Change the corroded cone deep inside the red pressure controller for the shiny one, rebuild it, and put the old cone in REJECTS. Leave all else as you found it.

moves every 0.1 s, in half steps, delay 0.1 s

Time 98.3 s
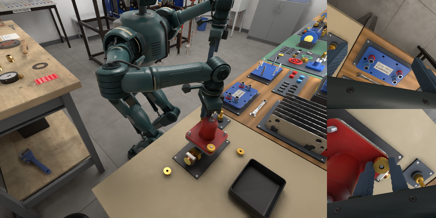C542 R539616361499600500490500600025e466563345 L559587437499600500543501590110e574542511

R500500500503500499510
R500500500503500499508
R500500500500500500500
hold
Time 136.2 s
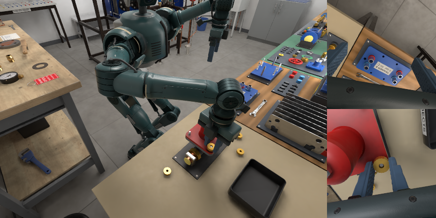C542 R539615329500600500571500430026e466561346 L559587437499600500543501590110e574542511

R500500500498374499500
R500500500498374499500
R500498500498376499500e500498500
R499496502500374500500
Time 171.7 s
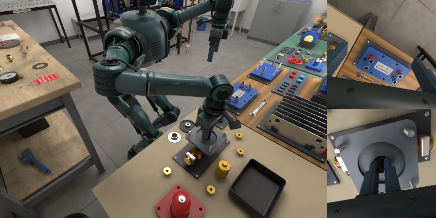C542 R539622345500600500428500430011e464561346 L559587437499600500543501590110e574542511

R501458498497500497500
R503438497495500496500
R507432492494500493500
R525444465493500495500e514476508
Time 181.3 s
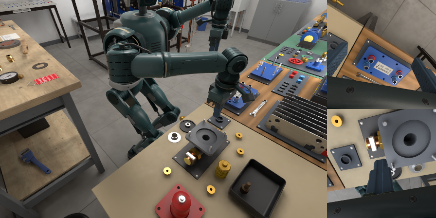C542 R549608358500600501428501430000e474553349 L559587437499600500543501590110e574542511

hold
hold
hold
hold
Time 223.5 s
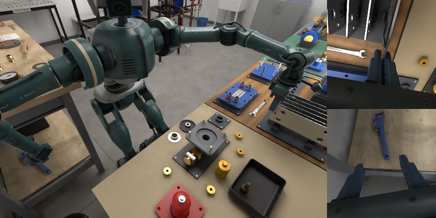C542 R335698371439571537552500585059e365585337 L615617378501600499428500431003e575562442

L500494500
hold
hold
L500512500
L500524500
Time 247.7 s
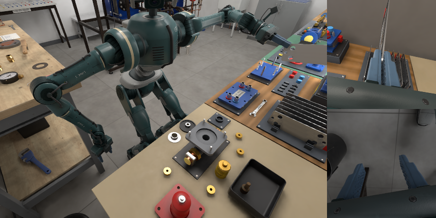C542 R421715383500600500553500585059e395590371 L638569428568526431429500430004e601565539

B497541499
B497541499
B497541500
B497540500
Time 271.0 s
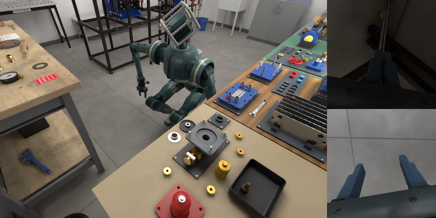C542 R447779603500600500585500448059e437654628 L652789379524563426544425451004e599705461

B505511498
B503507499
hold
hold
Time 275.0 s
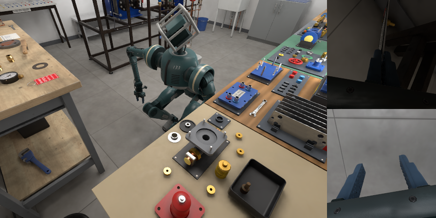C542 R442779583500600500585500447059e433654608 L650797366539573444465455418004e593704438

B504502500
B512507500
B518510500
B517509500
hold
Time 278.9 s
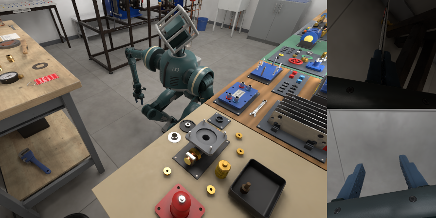C542 R440779576500600500585500447059e430654601 L644796368534575443463455419004e586712446

L512494481503502508500
L512494481503502508500
L511494483502500505500
L509496488500500504500
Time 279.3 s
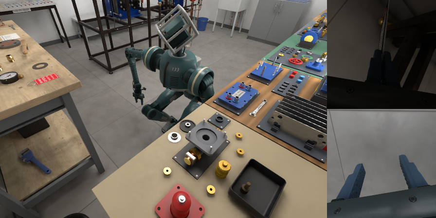C542 R440779576500600500585500447059e430654601 L647795364529578444464455418004e590709442

L506498490500500504500
L504500491505502504500
L499502491507500505500
L500502496
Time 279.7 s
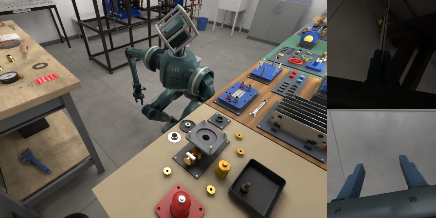C542 R440779576500600500585500447059e430654601 L648795362526580446465456417004e593706437

L500502500501500503500
hold
hold
hold
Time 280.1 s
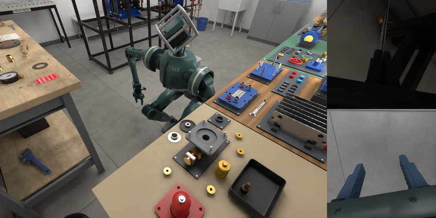C542 R440779576500600500585500447059e430654601 L648795362526581447466456417004e594705435

hold
hold
L497502501
hold
hold
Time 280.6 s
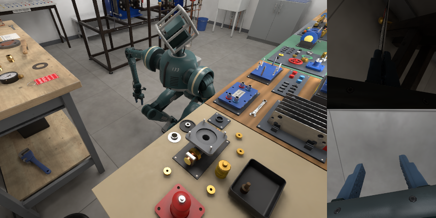C542 R440779576500600500585500447059e430654601 L648795362526581447466456417004e594705436

hold
L499502504501504503500
L495504507501506503500
L494506509
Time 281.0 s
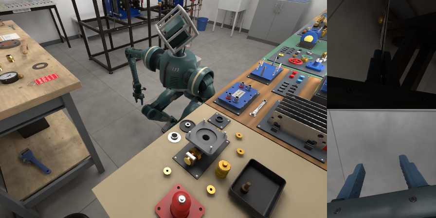C542 R440779576500600500585500447059e430654601 L647795362525581446465456417004e594705436

L493508508
L494506509
L493504508
L494502509
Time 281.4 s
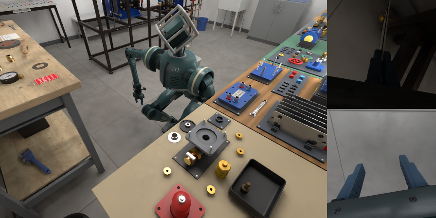C542 R440779576500600500585500447059e430654601 L646796364524580445464455418004e593706438

L494502509
L494502509502500501500
L493502508
hold
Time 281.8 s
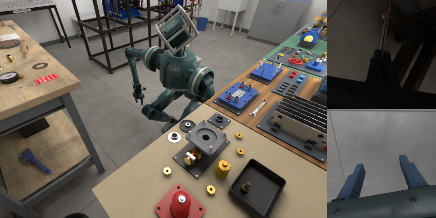C542 R440779576500600500585500447059e430654601 L645797366524580446464456418004e592708441

hold
hold
L502490501
L504482500500500500500
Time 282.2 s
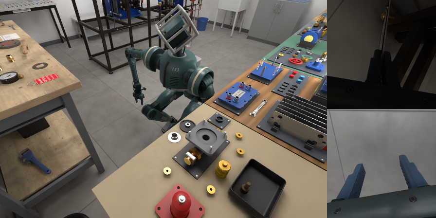C542 R440779576500600500585500447059e430654601 L645796366524581446464456418004e591708442

L514484493495498496500
L519496486489496489500
L513500488490496492500
hold
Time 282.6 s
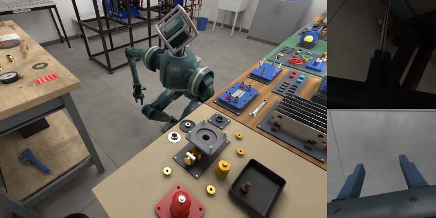C542 R440779576500600500585500447059e430654601 L647795364528578443463454419004e591709442

hold
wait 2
L506496511504502501500
L511494522505502504500
L512494529506502507500
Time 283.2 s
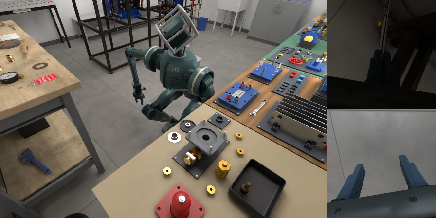C542 R440779576500600500585500447059e430654601 L648794365528578444464454419004e592708442

L509502527504504506500
L506512522
L500522515502500501500
L501520509
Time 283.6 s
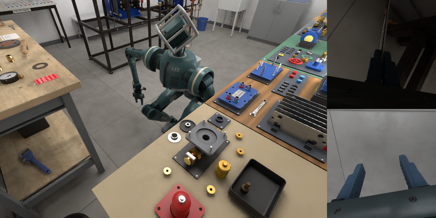C542 R440779576500600500585500447059e430654601 L650795370524581446463455418004e594708445

L500512504
L499510504
L499510504
hold
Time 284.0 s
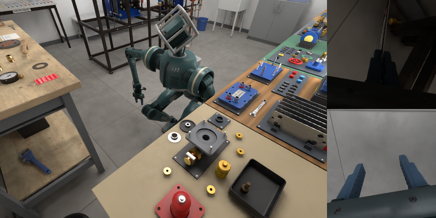C542 R440779576500600500585500447059e430654601 L650798372524581447464456418004e595707443

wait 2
L500500500
hold
L500504500
L500506500
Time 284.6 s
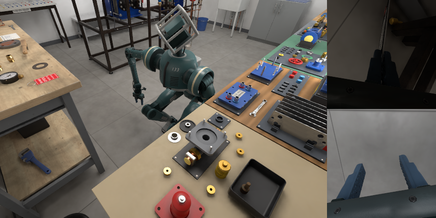C542 R440779576500600500585500447059e430654601 L650799372524581447464456418004e595707443

L500506500
hold
hold
hold
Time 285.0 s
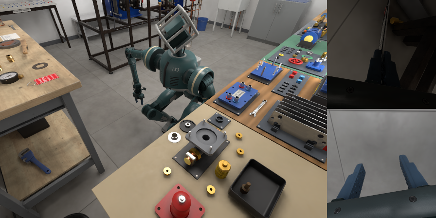C542 R440779576500600500585500447059e430654601 L650800372524581447464456418004e596706441

hold
hold
L501498498
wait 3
L500502500
L500504500
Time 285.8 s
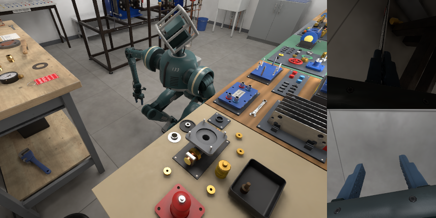C542 R440779576500600500585500447059e430654601 L650800372524581447464456418004e596706441

hold
hold
hold
L500504500
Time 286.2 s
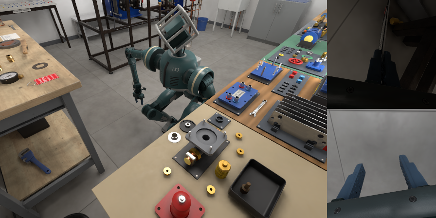C542 R440779576500600500585500447059e430654601 L650800372524581446464456418004e596706440

L500506500
hold
hold
hold
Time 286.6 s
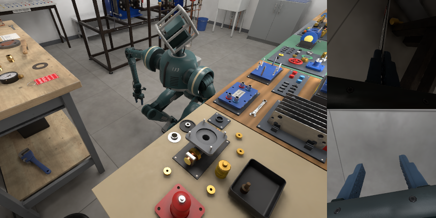C542 R440779576500600500585500447059e430654601 L650801372525580446464456418004e596705439

L501490503
L500478506
L502468507
L500468506e483518543
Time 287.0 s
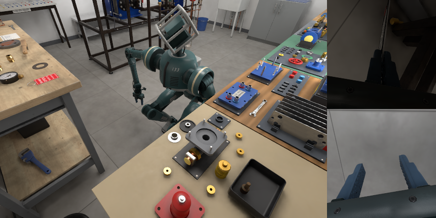C542 R440779576500600500585500447059e430654601 L650799373524581447464457417004e596707443

L500468506e484514535
L500472506e488510530
L502482505e495506517
hold
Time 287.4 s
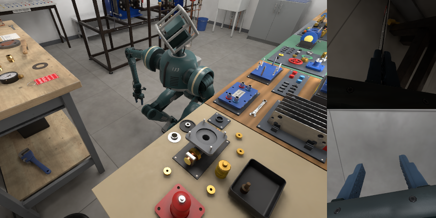C542 R440779576500600500585500447059e430654601 L650793374524581447464456418004e593710451

L500498500
hold
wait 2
R496502499
R490506492499496504500
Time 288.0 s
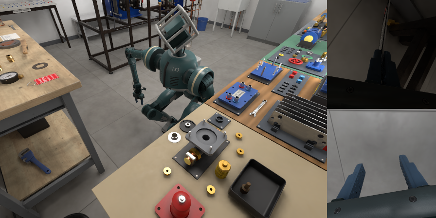C542 R440779576500600500585500447059e430654601 L650792374524581446464456418004e592710452

R479510483495492507500
R468516472494486510500
R455520463492482514500
R444522452491478518500e500532489
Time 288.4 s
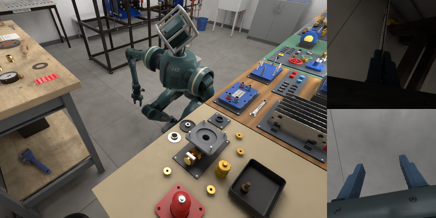C542 R434782571493600495589504455059e431658601 L650792374524581446464456418004e592710452

R433524441489474522500e496534483
R424524427488470525500e495540479
R415522415488466530500e497546475
R406516400489462532500e495548470
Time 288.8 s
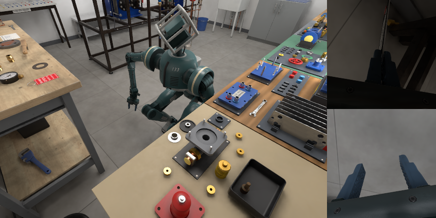C542 R421786559480597486594515471059e431663598 L650792374524581446464456418004e592710452

R398508384490456537500e491550462
R395500368489456539500e485550451
R445508336479462520500
R510516295466468493500
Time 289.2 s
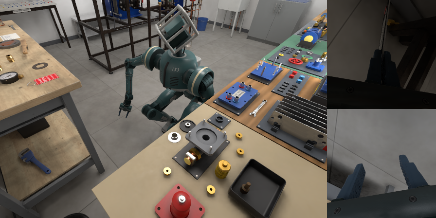C542 R400788533463588469592538497059e429674590 L650792374524581446464456418004e592710452

R551512268457470479500
R547496267457470485500
R539480272458468492500
R538460274458466498500
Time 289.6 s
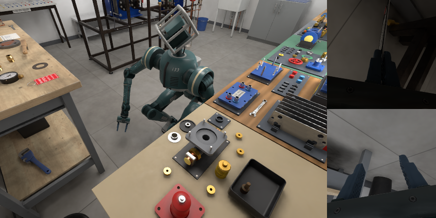C542 R408789486482577439595530509059e428688572 L650792374524581446464456418004e592710452

R540440279456466502500
R545422283455468506500e519532381
R550406294453470509500e519518376
R557398314454470512500e521506383
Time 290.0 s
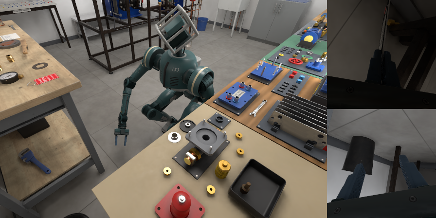C542 R417775440498553415590537521059e430698547 L650792374524581447464456418004e592710452

R586428371466462521500
R617474439478452528500
R632504481486448531500e532520480
R631510496488450530500e531520487
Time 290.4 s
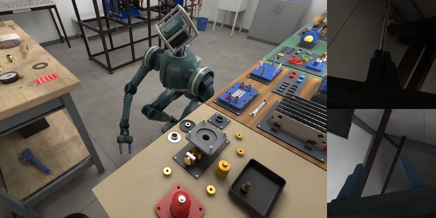C542 R436763417519534408574557536059e435699529 L650792374524581446464456418004e592710452

R620510502490454526500e529516488
R605510507489458522500e522512487
R591510510491462518500e520512488
R578508509491468516500e517508490
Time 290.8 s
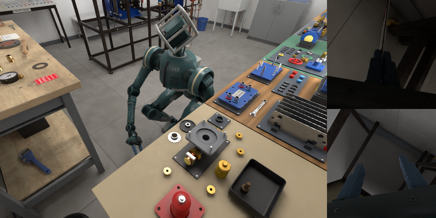C542 R461765418541533415548571551059e441703526 L650792374524581446464456418004e592710452

R561506509493476512500e514506491
R544506509496482509500e511504494
R530504505498488506500
R516502502499494504500
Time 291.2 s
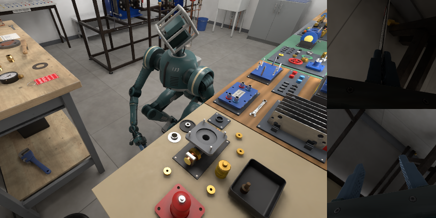C542 R472767420552533422533577555059e444704524 L650792374524581446464456418004e592710452

R504502501
hold
hold
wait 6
Le521494513
